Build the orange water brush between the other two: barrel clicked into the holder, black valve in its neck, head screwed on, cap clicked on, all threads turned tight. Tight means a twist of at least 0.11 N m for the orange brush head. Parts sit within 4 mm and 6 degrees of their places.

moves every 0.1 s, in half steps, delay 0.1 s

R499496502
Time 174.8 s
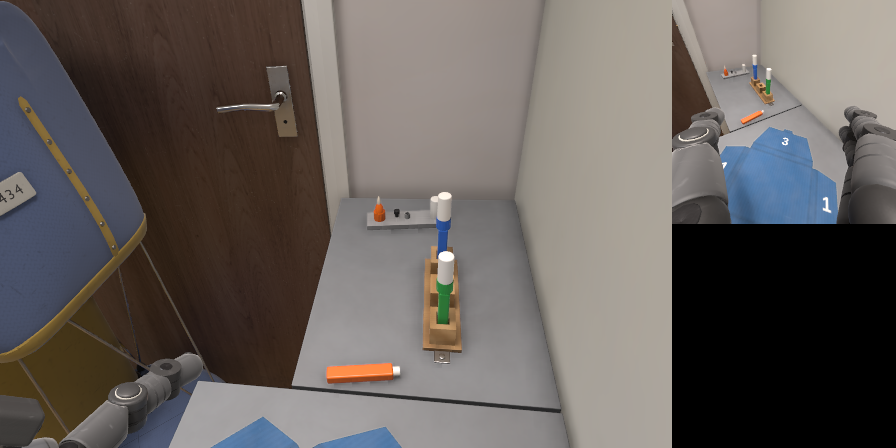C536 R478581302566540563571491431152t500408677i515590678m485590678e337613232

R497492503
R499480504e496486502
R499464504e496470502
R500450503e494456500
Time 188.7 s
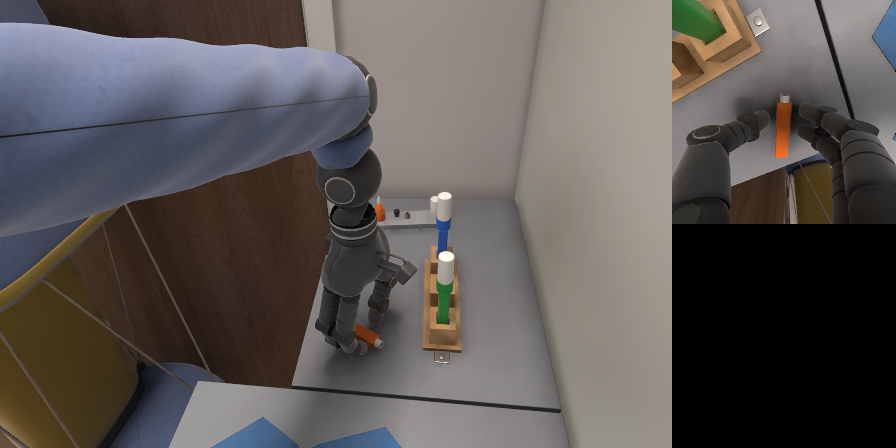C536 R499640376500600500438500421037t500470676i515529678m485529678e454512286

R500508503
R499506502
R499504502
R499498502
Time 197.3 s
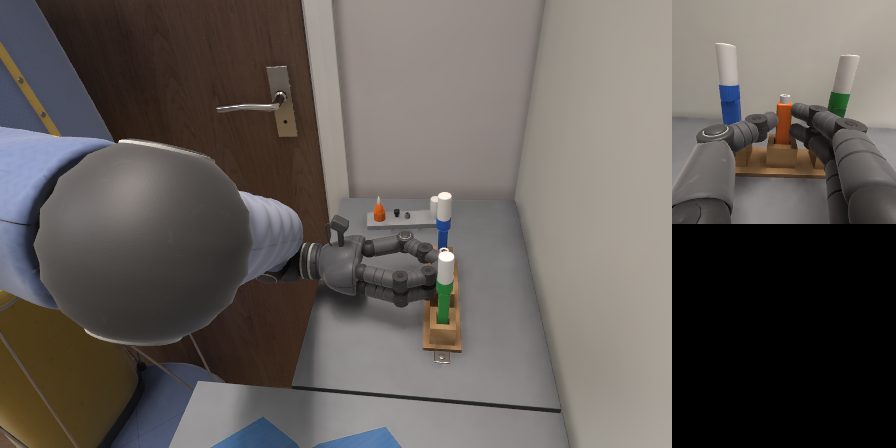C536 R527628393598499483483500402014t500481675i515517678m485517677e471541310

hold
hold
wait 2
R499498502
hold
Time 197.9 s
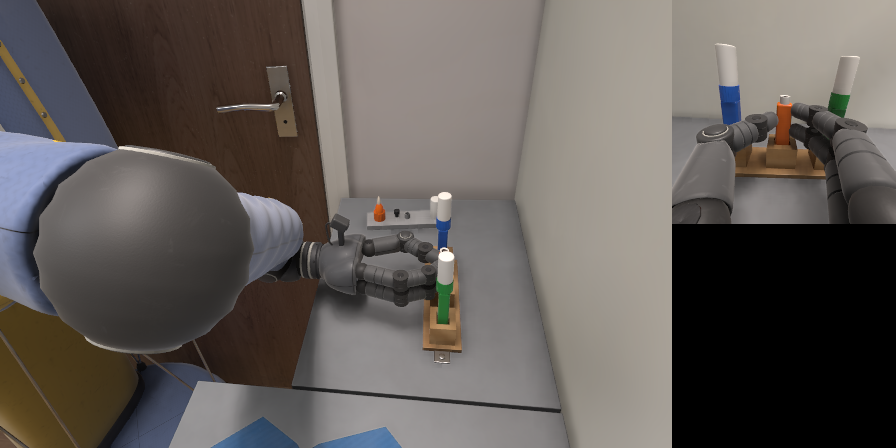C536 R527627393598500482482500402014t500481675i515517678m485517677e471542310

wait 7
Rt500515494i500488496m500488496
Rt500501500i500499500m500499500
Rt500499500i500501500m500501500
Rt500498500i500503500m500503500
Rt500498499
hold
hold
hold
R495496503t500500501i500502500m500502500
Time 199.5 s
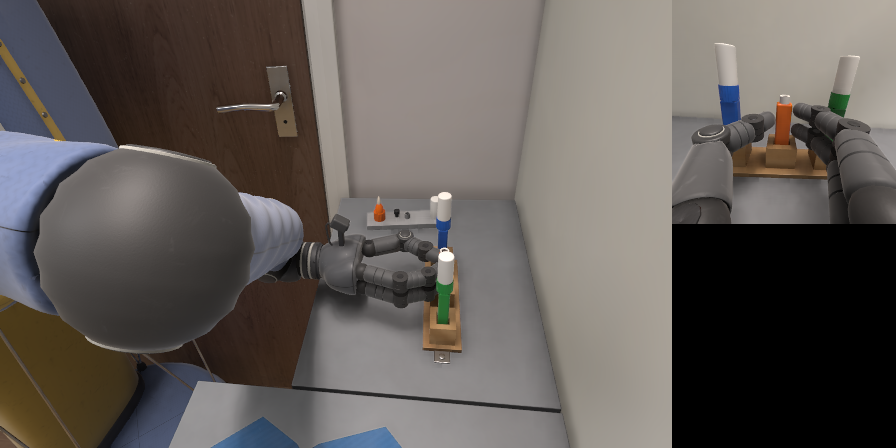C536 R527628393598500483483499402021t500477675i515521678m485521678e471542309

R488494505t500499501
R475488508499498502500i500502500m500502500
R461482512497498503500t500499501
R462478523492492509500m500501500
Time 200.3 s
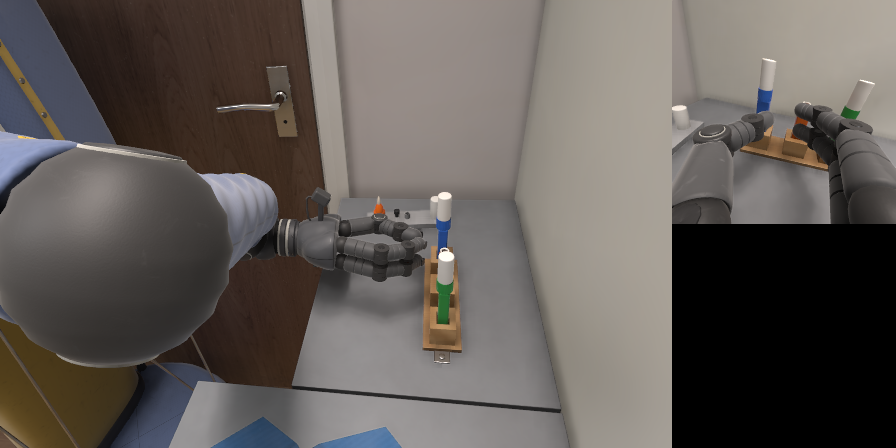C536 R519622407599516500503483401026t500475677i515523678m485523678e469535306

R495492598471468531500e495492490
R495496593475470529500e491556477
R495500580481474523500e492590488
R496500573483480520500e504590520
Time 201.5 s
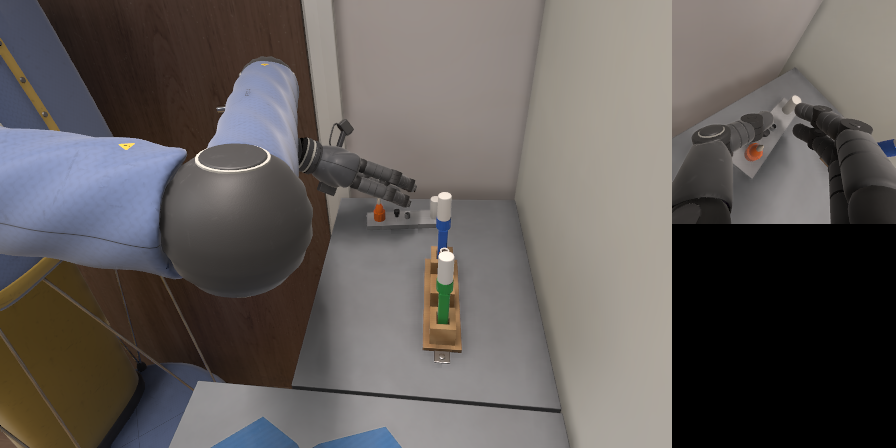C536 R518630448581557515543460419026t500475677i515523678m485523678e478552334

R497512503e503472515
R499502502e503472505
R496504502e502476504
R497498503e502472504
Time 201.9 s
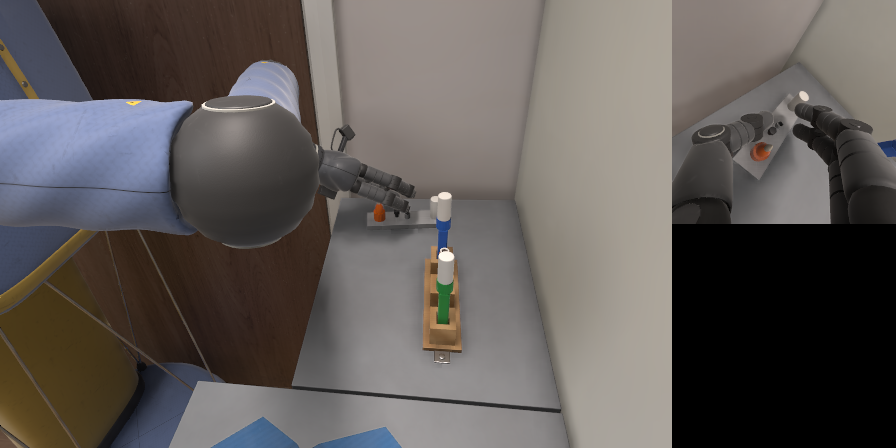C536 R518632449580558514542460419026t500475677i515523678m485523678e479545338

Re500478500
R499500502
hold
hold
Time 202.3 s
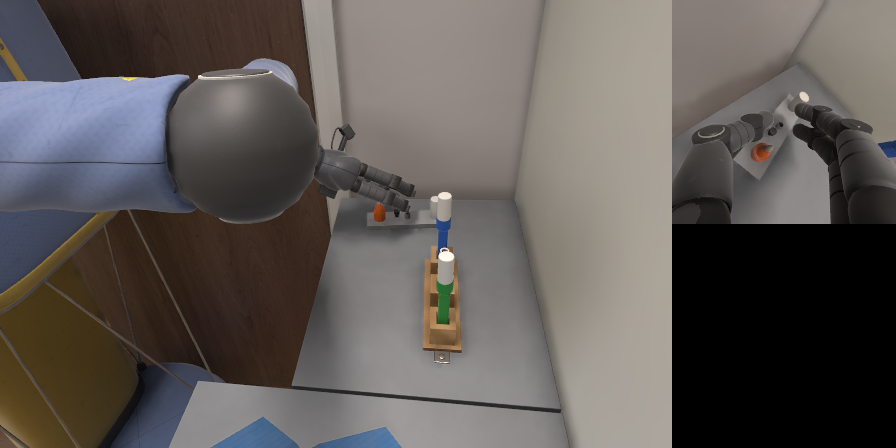C536 R518632449580558513543460419026t500475677i515523678m485523678e480542339

hold
Rt500501500i500498500m500499500
R497498503498502499500t500505500i500495500m500495500e502494510
R496500505i500495500e504480520
R494502508500504500500t500505500e504470529
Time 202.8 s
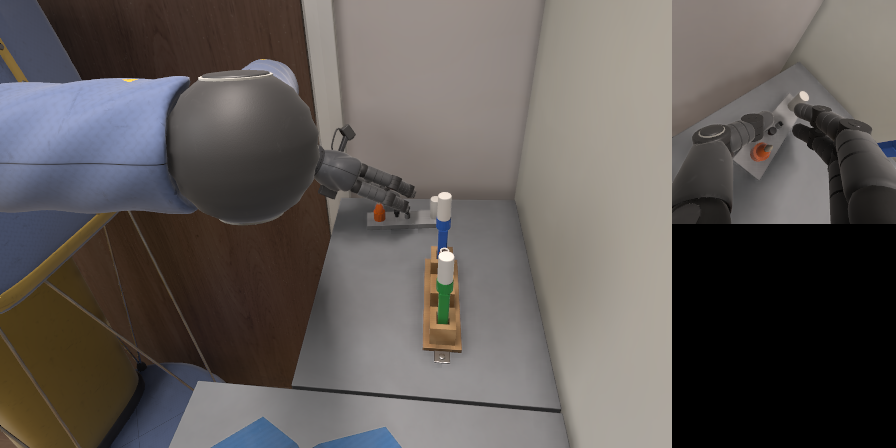C536 R518632449581558513542460419021t500477677i515520678m485521678e480540342

R492504509500506500500t500504499i500496499m500497499e504476538
R494502508t500501500i500499500m500499500e504474535
R495508506498502499500e501474527
R496510502e500478518
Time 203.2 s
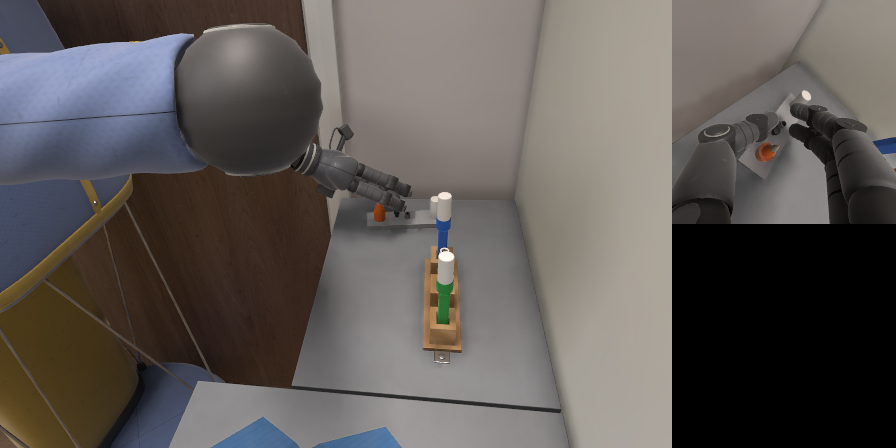C536 R517634450581558511540460417014t500481676i515517678m485518678e481534349

R499506502500502500500e500478516
R499508502e500480513
R499508502e498476509
R499508502e498474512
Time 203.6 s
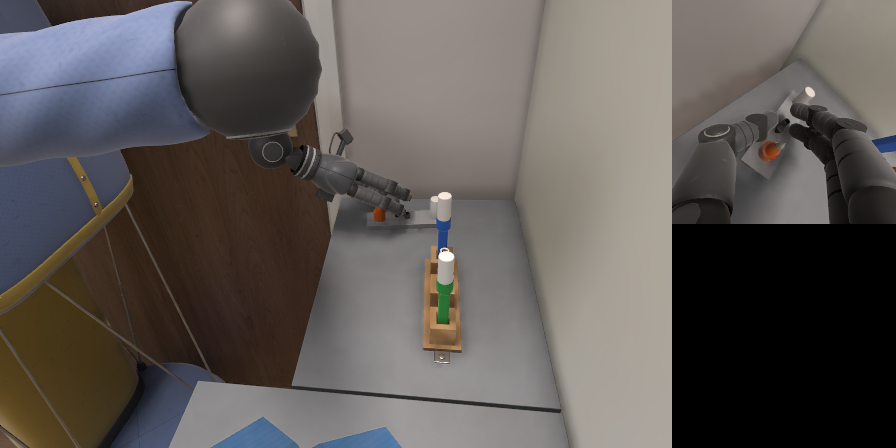C536 R517636450581557510539460417015t500481676i515517678m485518678e481530353

R497506503e498478512
R497504503e499488507
R497502500e500500497
R497504500e500502494
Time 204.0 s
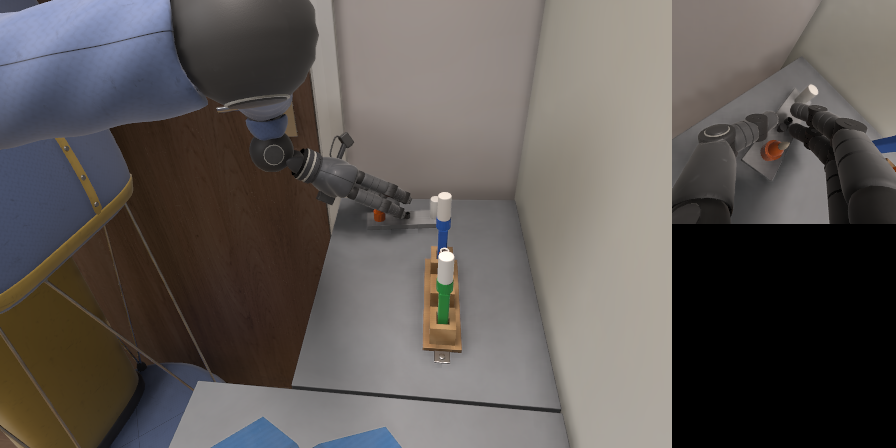C536 R517638450581558510539460417015t500481676i515517678m485518678e481525357

R497504500e499504492
R499502502
R499504502
R499498502
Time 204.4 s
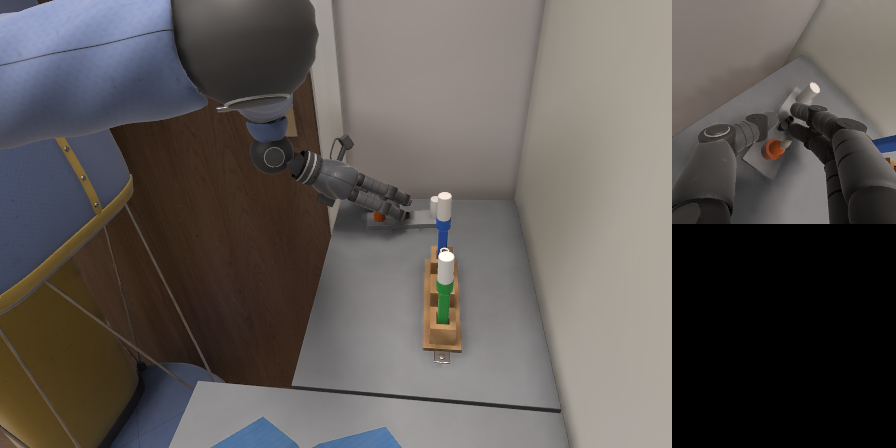C536 R517639450581558510539460417014t500481676i515517678m485518678e481525357

hold
Rt500499501
hold
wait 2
R498498499t500505500i500495500m500496500
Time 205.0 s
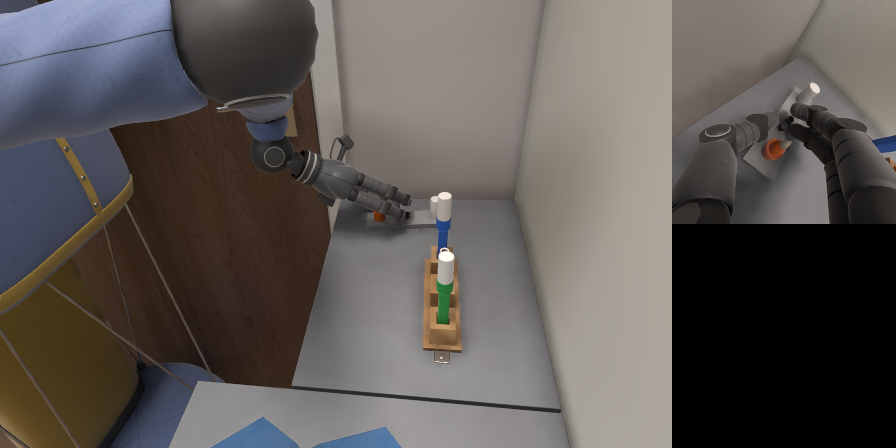C536 R517639450581558510539460417014t500481677i515517678m485518678e481525357

R497500497
R498502499500498497500t500506500i500495500m500495500
Rt500499500i500495500m500495500
R497500500500500500500t500498500i500495500m500500501
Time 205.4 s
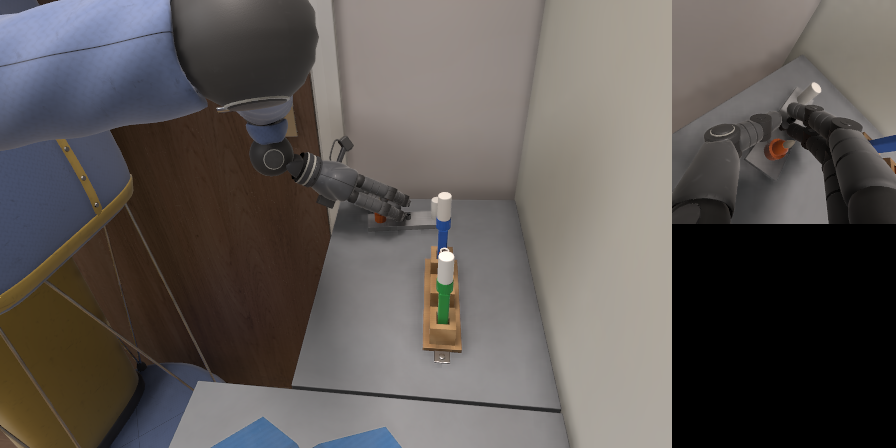C536 R517639450582557511539459417005t500486677i515513678m485515678e481526356

Ri500495500m500501500
R497500503t500505499i500499499m500497499
Rt500508498i500498498m500494498
R497500503t500510496i500496497m500492497
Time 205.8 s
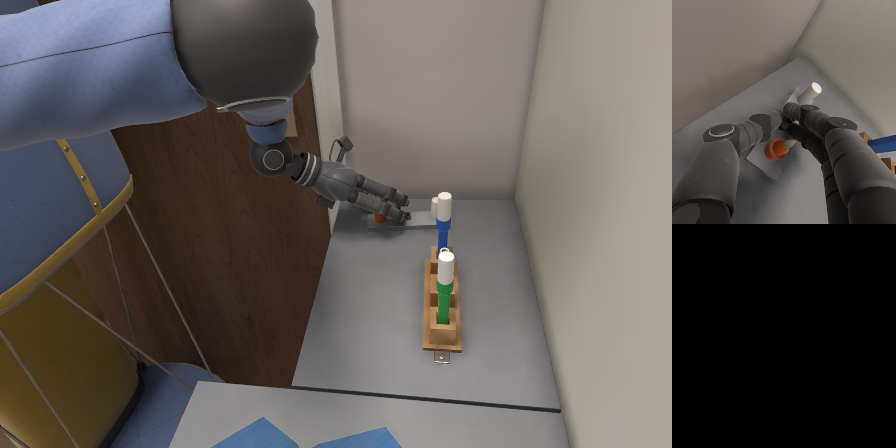C536 R516639450581557511539460417003t500486677i515508677m485515679e481526356

R497500503
Rt500509496
Ri500499500
hold
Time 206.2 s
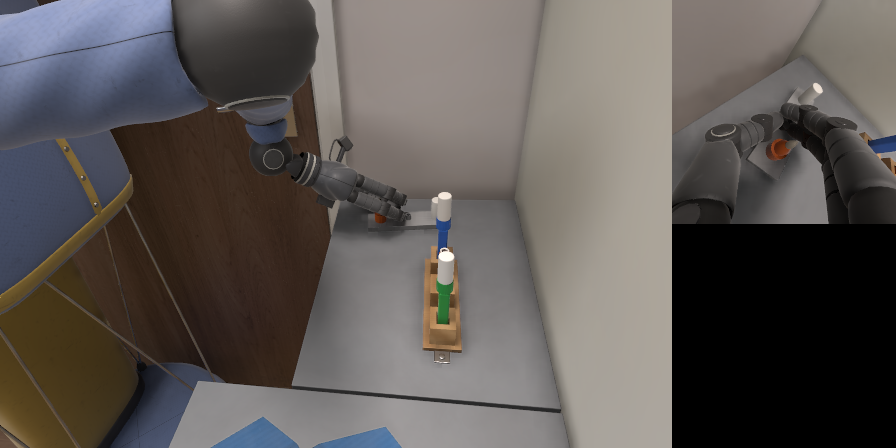C536 R516639450581557510539459417000t500488676i515505676m485515679e481526357

hold
R497490500t500511495i500498499m500489496
R497478500t500512495i500497499
R495450493502502501500t500508496i500498499
R493424481505506504500t500504499i500501501m500493498
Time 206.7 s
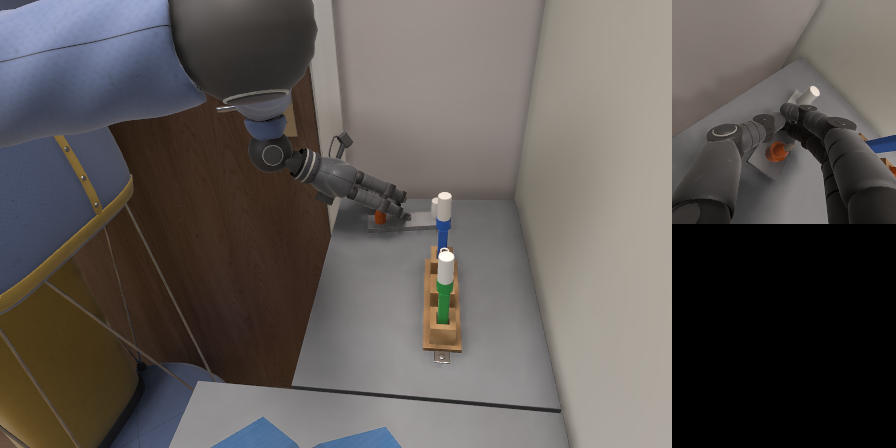C536 R516636450581557510539460417000t500490675i515504675m485515678e480524356

R490412450509512505500t500502500i500503501
R488420419513516509500t500504498i500501500m500492497
R494434395513520509500t500506498
R505448386512520508500t500508496i500498499m500491496
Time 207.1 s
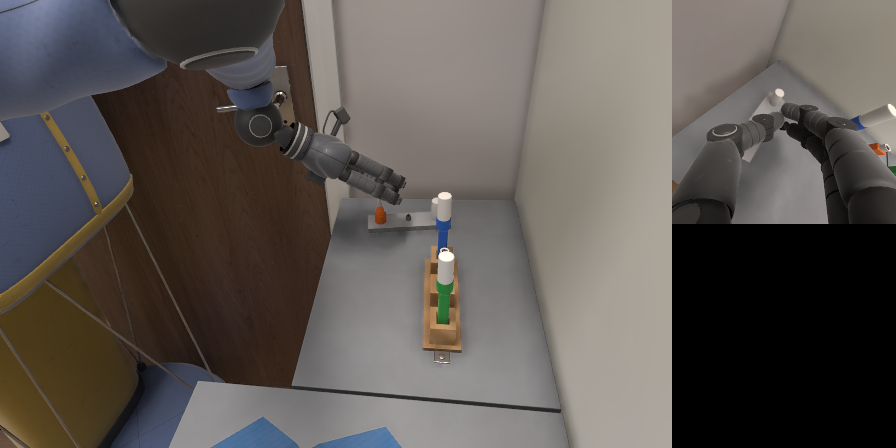C536 R515618434579561507532469410000t500489676i515505676m485514679e475510338

R518462384506518505500t500508496i500497499m500490496
R529466383499516502500t500507497i500498500m500491497
R542470389491512495500t500502499i500502501m500493498e464480409
R553476401485506493500e467482427
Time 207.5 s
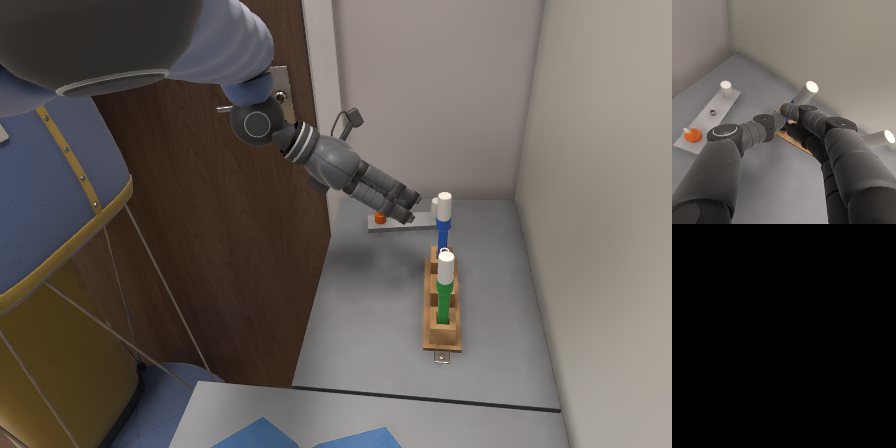C536 R519612412578562500523471407000t500490675i515504676m485515679e470506320

R552482423485502493500e471462463
R545486447487502494500t500504499m500494498e477438496
R530492471491500495500e484446513
R517498486494500498500t500506498i500499499m500493497e491470508
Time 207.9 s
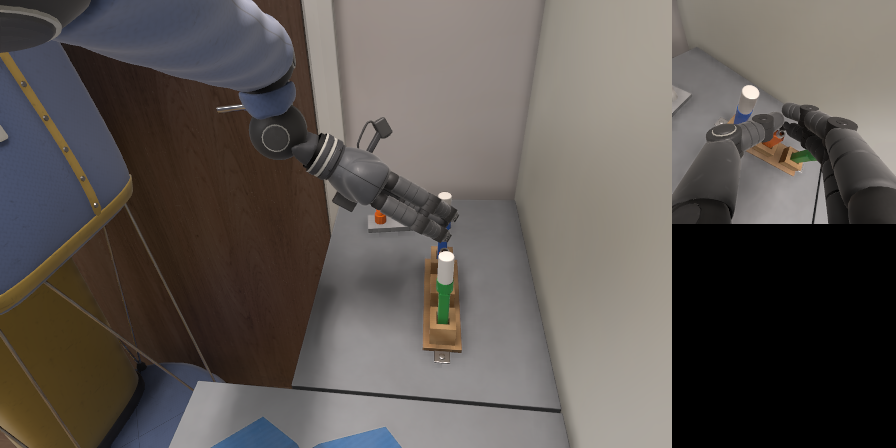C536 R531609396581558492519460410000t500489676i515506676m485514679e463494313

R508502494t500505498e496492499
R504502498t500504498i500501500m500494497e500502494
Ri500501501m500494498
hold
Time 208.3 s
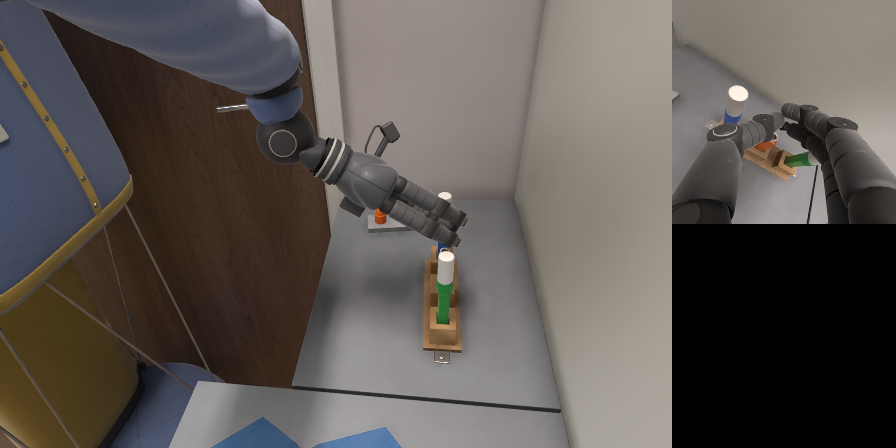C536 R532610394582557492519459411000t500489676i515506676m485515678e462492314

hold
R497498503
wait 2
R497498503
R496500505497500500500
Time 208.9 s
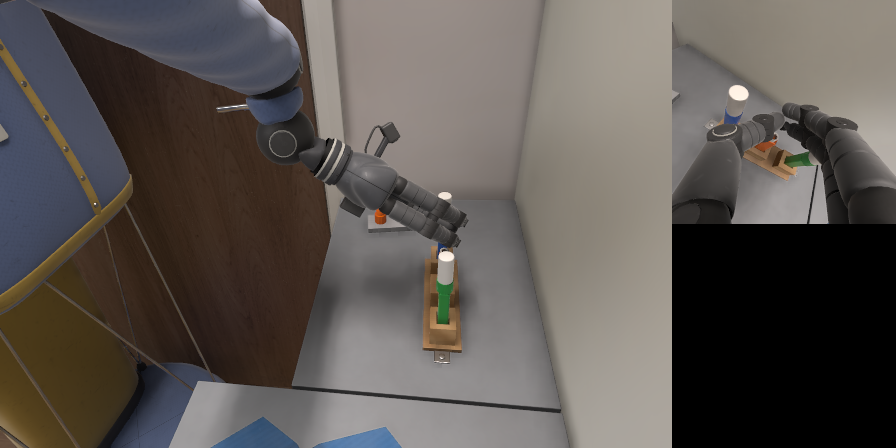C536 R532610394581557492519459411000t500489676i515507677m485515679e462492314

R493502505496500499500
R493504505494500500500
R493506505493500502500
R493506505492500501500
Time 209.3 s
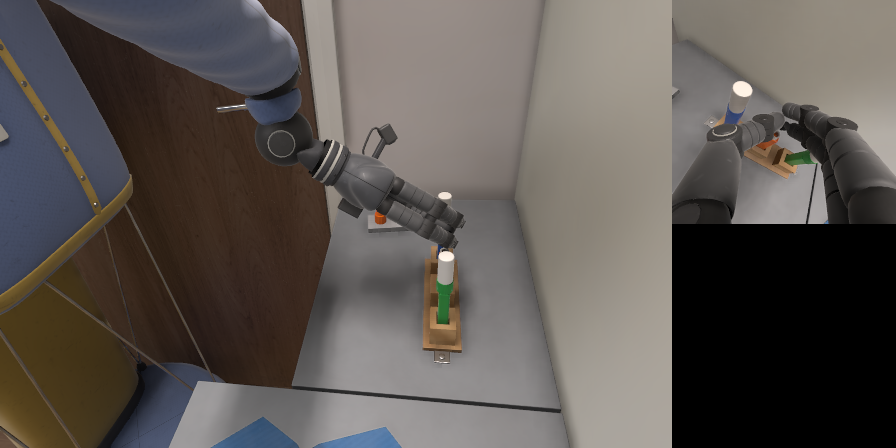C536 R531611395581557490520456412000t500489676i515507677m485515679e464492318

R492506506492500501500e508496528
R492506506494500500500e504484535
R493504505494500500500e503480534
R496504505e501482527
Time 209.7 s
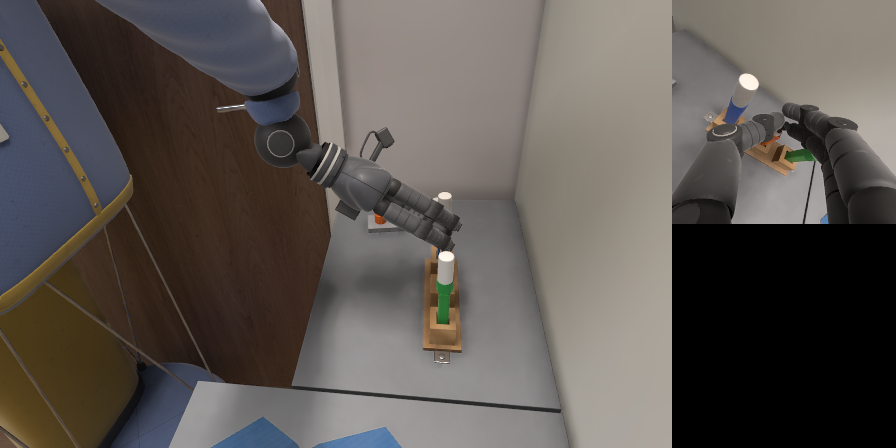C536 R530613395581557487520452414000t500489676i515507677m485515679e465489325

R499506502e500490516
R502506501
R501504498
R500504500
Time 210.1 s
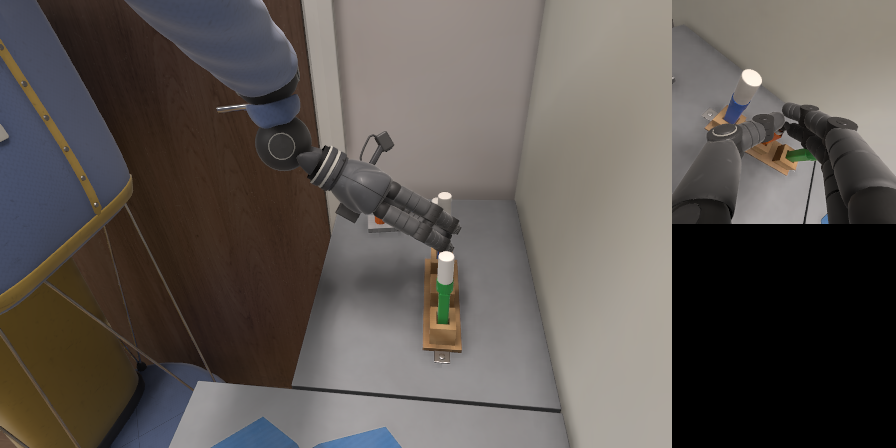C536 R530614395581557487520452415000t500489676i515507677m485515679e465487328

R499504502
R497504503
hold
R497500503
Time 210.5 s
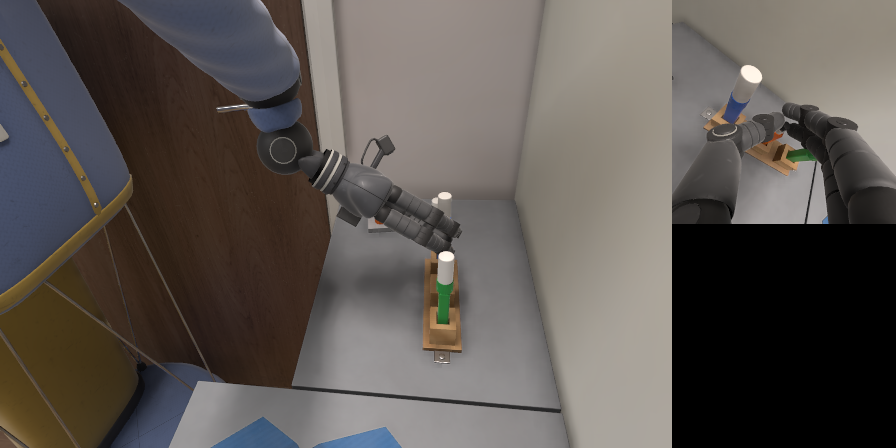C536 R530615395581557487520452415000t500490676i515507677m485515679e465488328

hold
hold
R499498504m500492497
Rt500506498i500497499m500490496
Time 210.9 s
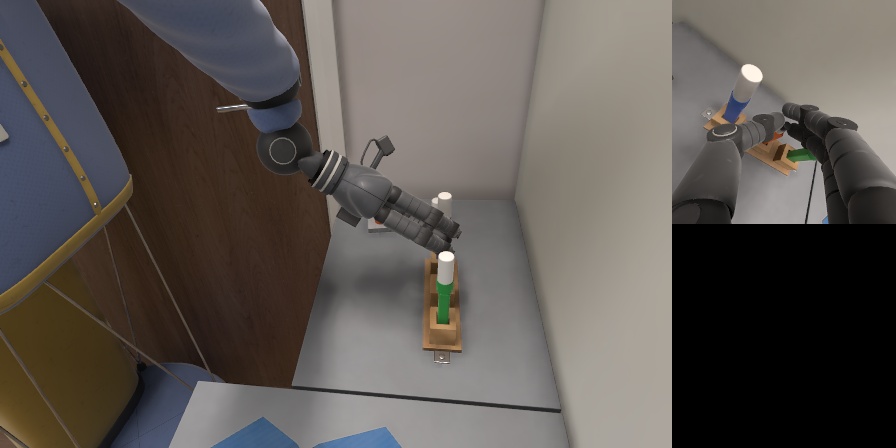C536 R530616395581557487520452415000t500490676i515507677m485515679e466488328

Rt500511495i500493497m500486494
Rt500515492i500490495m500482492
R497500503t500510495i500495497m500486494
R497500503t500510496i500496498m500485494
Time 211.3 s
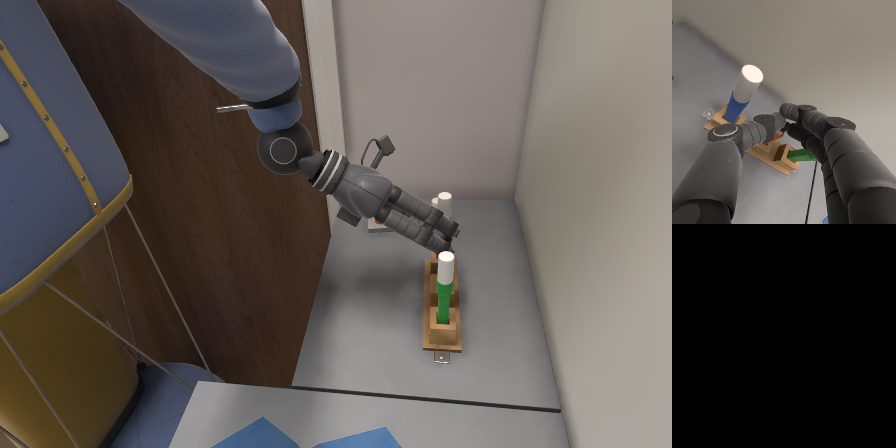C536 R530616395581557487520452415000t500491675i515503675m485515678e466488328

R497502503
R499506504t500513495i500494498m500482493
R499508504t500515492i500491496m500480491
R499508504t500518490i500489495m500477490
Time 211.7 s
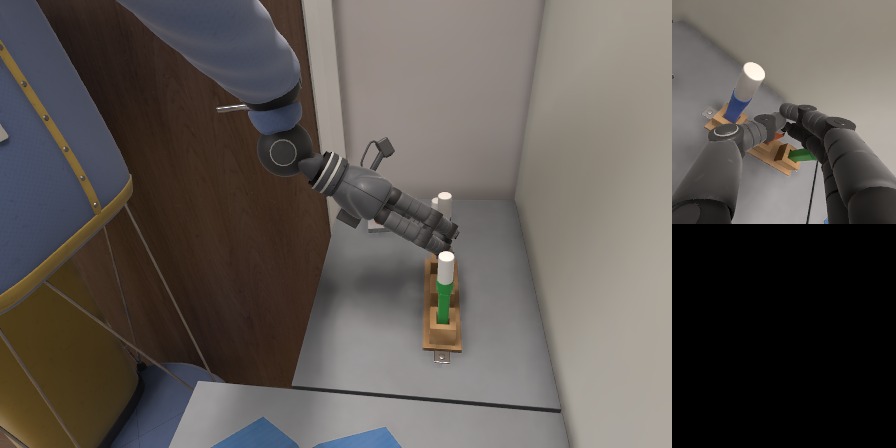C536 R530617395581557487520452415000t500492675i515503675m485515679e466489328

R497508503t500520488i500487493m500474488
Rt500522488i500485492m500472487
R498506506t500523487m500471486
Ri500485492m500470486
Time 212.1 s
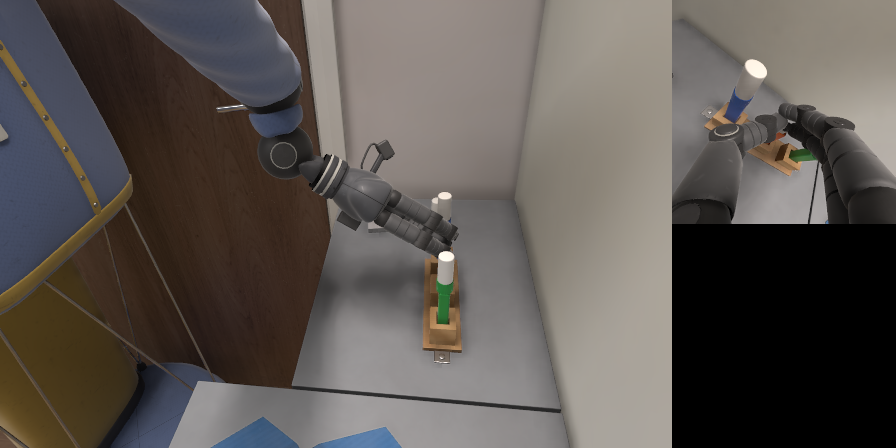C536 R530617395581557487520452415000t500493674i515502675m485516679e466490329

R497506503t500522488
hold
hold
R497502503t500511494i500492496m500484493
R497498503t500499500i500499500m500499500
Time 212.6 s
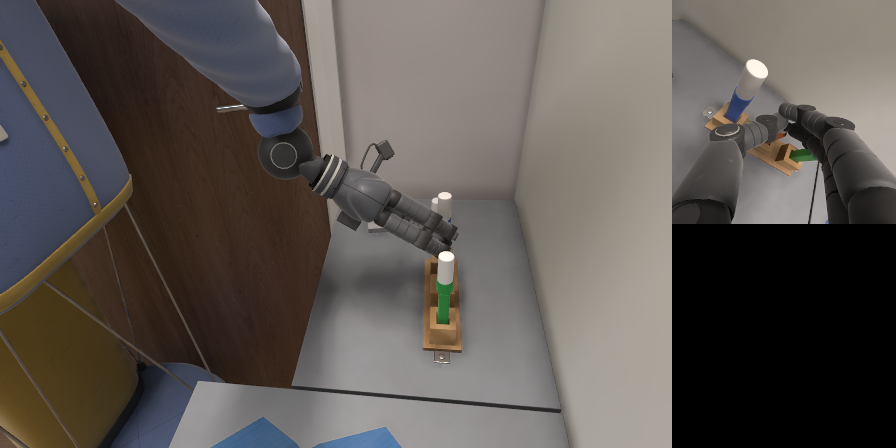C536 R530618395581557487520452415000t500494674i515502675m485516679e467490329

Rt500499500i500501500m500501500
R497498503t500498500i500503500m500502500
R497492503t500497500i500504500m500503500
R499484502t500494500i500508501m500503499
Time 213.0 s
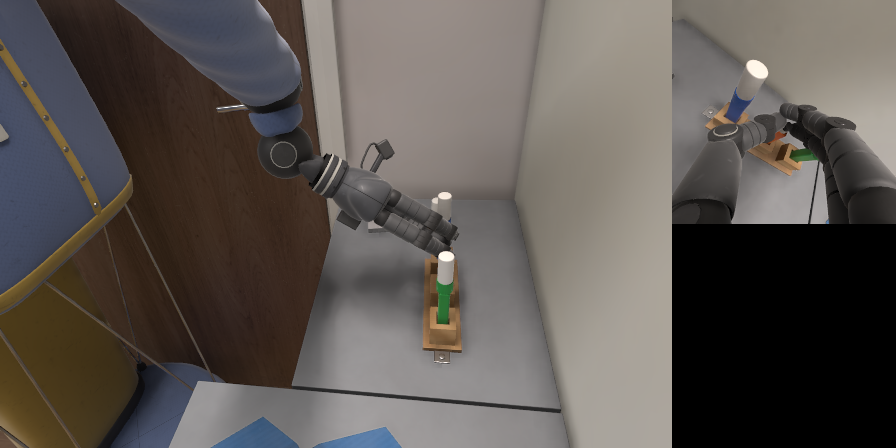C536 R530617396581557487520452415000t500492674i515504675m485519679e466490329

R499476502t500493501i500509502
R497470503500502503500t500494502i500509502m500499499
R500472503503502508500t500496502m500496500
R500478503507502516500t500497501i500504501
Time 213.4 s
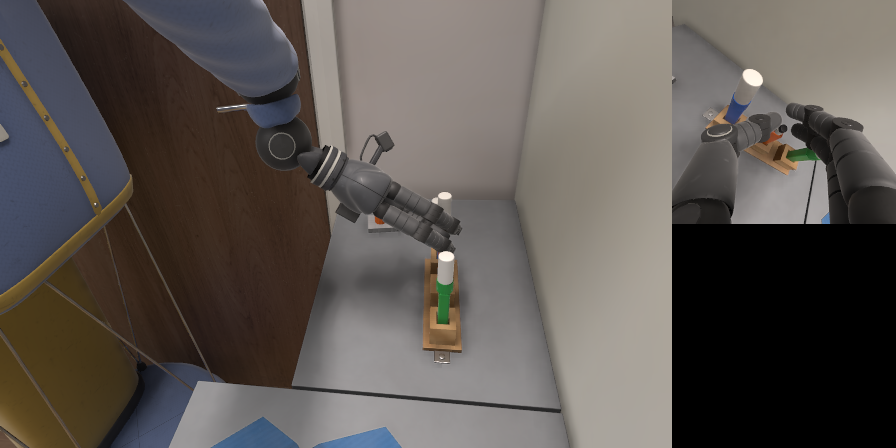C536 R530613396580558487520453414011t500484676i515514677m485520678e464486326

R502486501509500526500
R502490501511500530500
R500490503511500528500
R499492504509500521500
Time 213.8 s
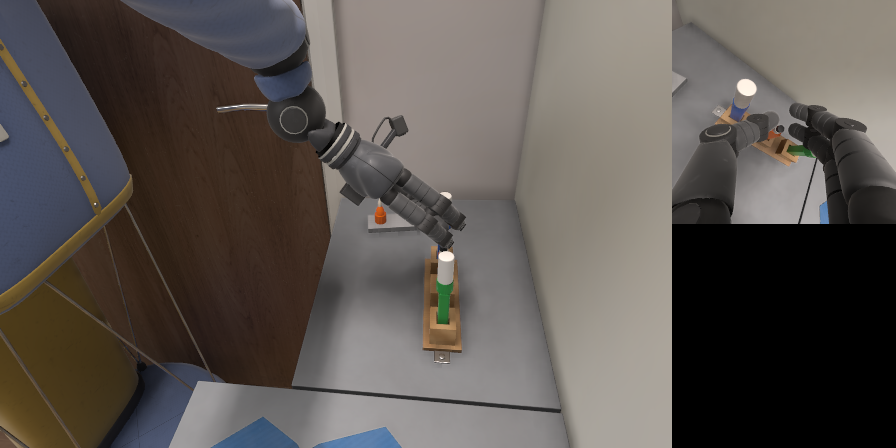C536 R530611396568572490527463411012t500482676i515516678m485517679e459485314

R499496504504500511500
hold
hold
hold
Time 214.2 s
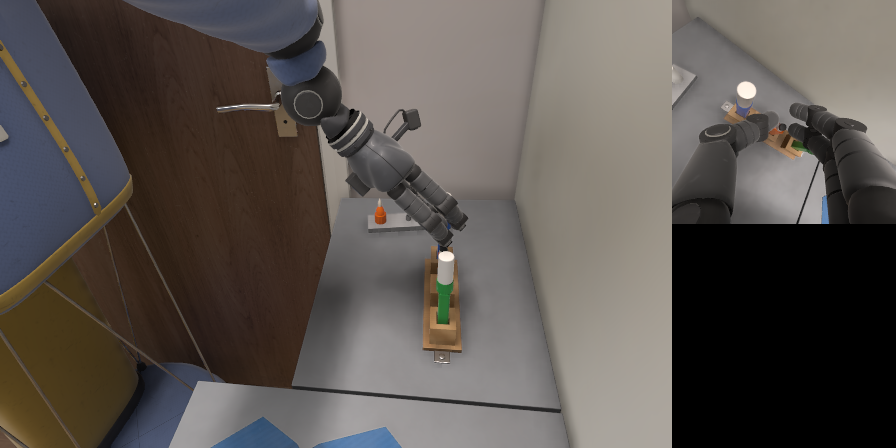C536 R530610396563577492530467410012t500482676i515516678m485517679e458485312

R499498507
R498498514e503500508
R496500520e507500516
R495500522500500500500e507500516
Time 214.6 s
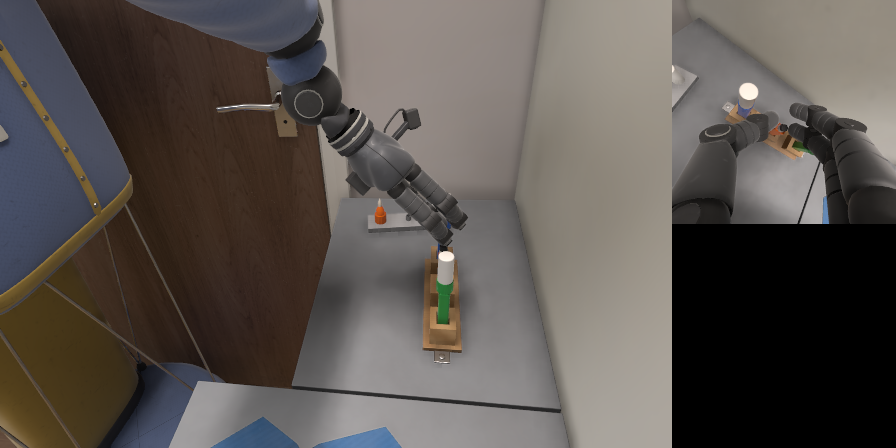C536 R530610397563577492530467410012t500482676i515516678m485517679e459485314

R496502517e508506509
R498504509
R499506504
R499508504
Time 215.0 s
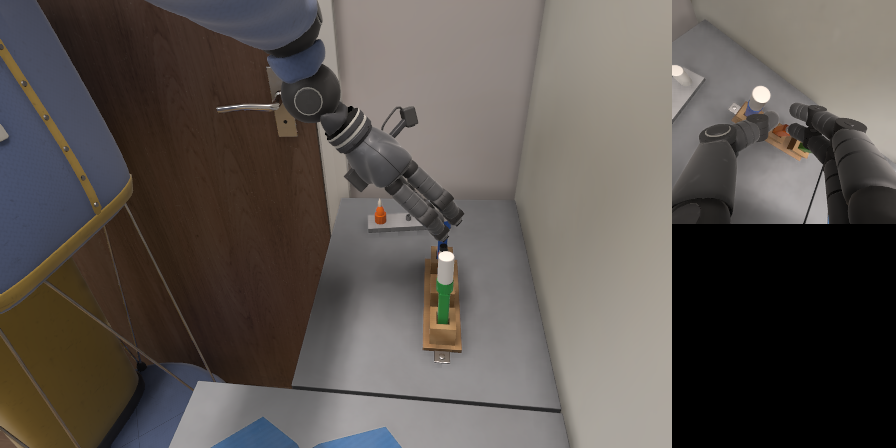C536 R529611400563577492530467410012t500482676i515516678m485517679e460485316

R499510504
R497512503
R497516503m500500499
R499520504
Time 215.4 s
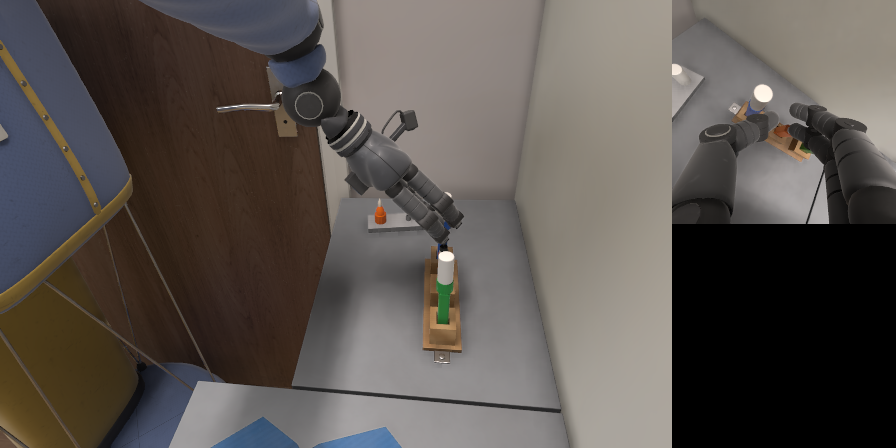C536 R529613400563577492530467410013t500482676i515516678m485519679e461486317

R499524504m500497499
R497524503m500495500
R499526502m500493500
Rm500492501
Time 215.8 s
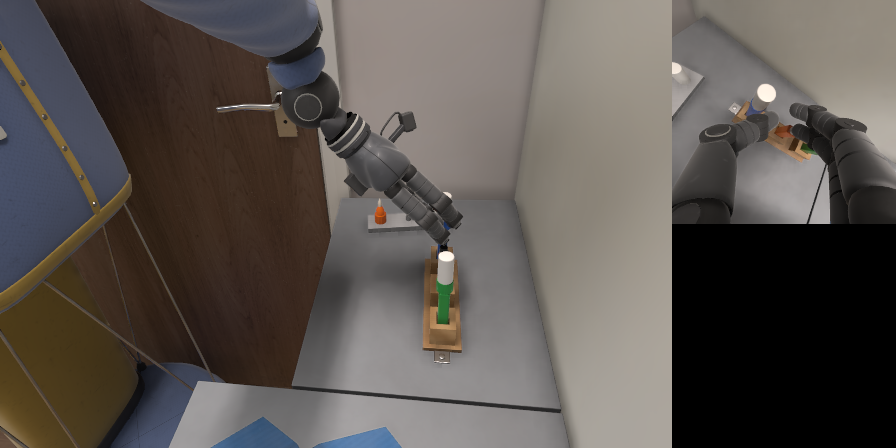C536 R529613401564577491529465411015t500482676i515516678m485523677e462486319

Rm500490501
Rm500489501
Rm500488500
Rm500488500
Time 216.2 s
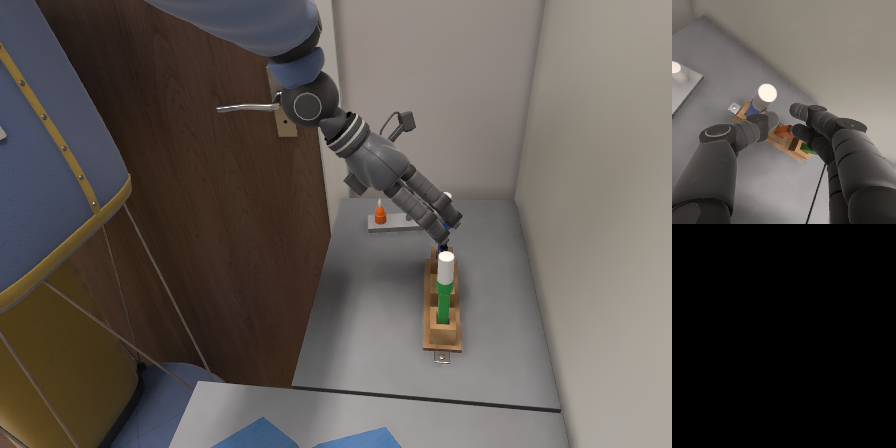C536 R529613401564576490529464411015t500482676i515516678m485522678e462486319

Rt500494500i500506500m500493500
R500520500t500493500i500507500m500495500
R498510499507500504500
R492490501509504508500m500496500
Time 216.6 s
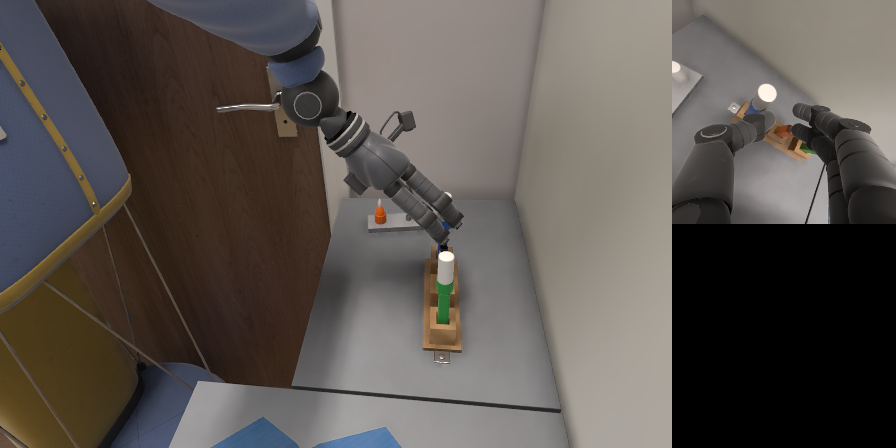C536 R529613401564577490529464411023t500477676i515521678m485522678e462486320

R480476512511508512500m500497500
R461488543513512519500m500500499
R445510571514514527500m500504499
R443526591514514533500m500505500e527522549
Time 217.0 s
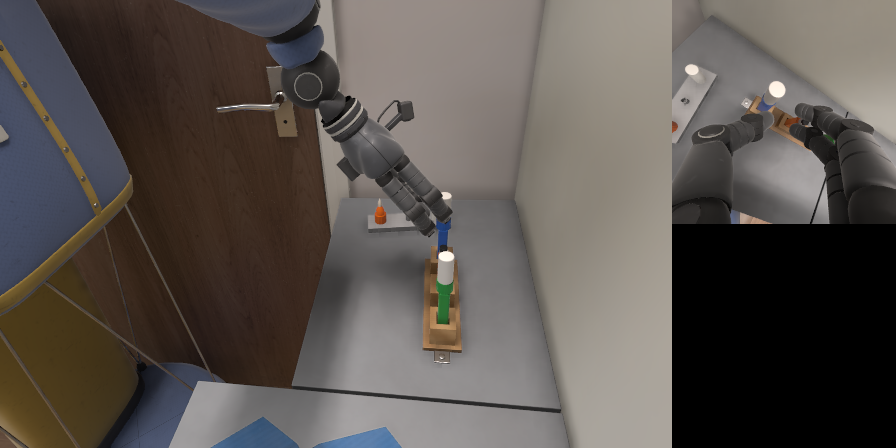C536 R522612408552585493527476407024t500475676i515523678m485519678e462485321

R450530596513514534500
R457530597510510535500
R464526601509508536500
R471522602509506539500
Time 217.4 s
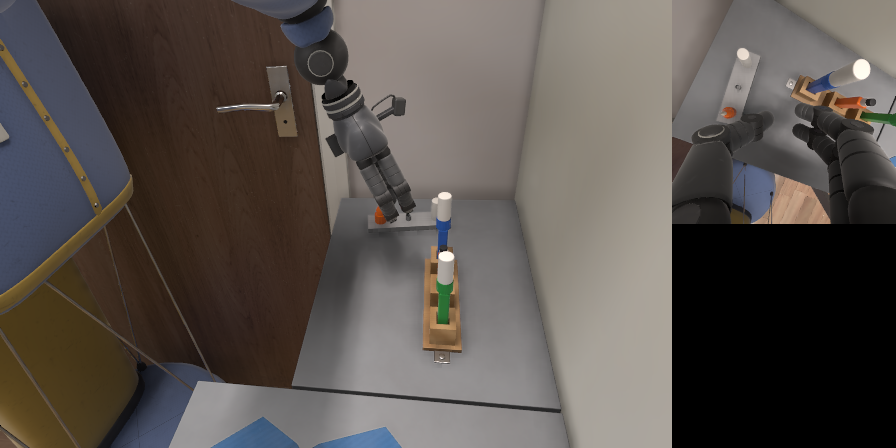C536 R512619428528596496523489403026t500475676i515523678m485523678e469492334

R478520600507504538500
R487516583504502532500
R494512566503500524500
R498510543504500517500
